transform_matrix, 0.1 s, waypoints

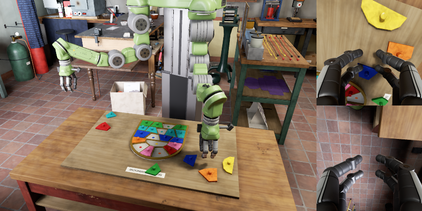R 440 -458 107, 0 0 -100, 90 44 0, 26, tips 18 -21 146, 18 21 147, -18 21 146, -18 -21 146. L 478 444 62, 0 0 -100, 83 56 0, 25, tips 18 21 146, 18 -21 147, -18 -21 147, -18 21 146. Base. Camera 1224 714 716, -72 -49 -49, -56 83 -1
right matrix: -0.436 0.900 0.000 0.440 0.900 0.436 -0.002 -0.458 -0.002 -0.001 -1.000 0.107; gripper: 0.026; thumb: 0.018 -0.021 0.146; index: 0.018 0.021 0.147; middle: -0.018 0.021 0.146; ring: -0.018 -0.021 0.146
left matrix: -0.559 0.829 -0.002 0.478 0.829 0.559 -0.003 0.444 -0.001 -0.003 -1.000 0.062; gripper: 0.025; thumb: 0.018 0.021 0.146; index: 0.018 -0.021 0.147; middle: -0.018 -0.021 0.147; ring: -0.018 0.021 0.146
base: 0.000 0.000 0.000

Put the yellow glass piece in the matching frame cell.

right matrix: -0.438 0.899 -0.001 0.440 0.899 0.438 -0.003 -0.459 -0.002 -0.003 -1.000 0.107; gripper: 0.027; thumb: 0.018 -0.022 0.146; index: 0.018 0.022 0.147; middle: -0.018 0.020 0.146
left matrix: -0.587 0.810 -0.001 0.462 0.810 0.587 -0.002 0.515 -0.001 -0.002 -1.000 0.052; thumb: 0.018 0.020 0.146; index: 0.018 -0.021 0.146; middle: -0.018 -0.020 0.147; ring: -0.018 0.020 0.146
